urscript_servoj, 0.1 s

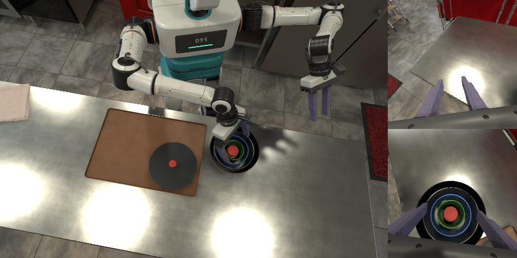R joints 113 10 -101 78 -78 66 28, 561 57 1090, 32 27 -91, 64 -77 0, 125. L joints 119 75 -94 119 -108 84 57, 515 388 1147, 64 17 -75, 25 -97 0, 46. Torso joints 379. Camera 764 -176 1883, -35 10 -93, 20 98 3
servoj([1.9752, 0.1818, -1.7574, 1.3638, -1.3592, 1.1592, 0.4896]) # right
rq_move(6) # right
servoj([2.0687, 1.3165, -1.6481, 2.0763, -1.8786, 1.4700, 0.9948]) # left
rq_move(163) # left
set_torso([0.379])

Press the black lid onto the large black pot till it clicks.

servoj([1.9876, 0.1781, -1.7455, 1.3486, -1.3459, 1.1795, 0.4797]) # right
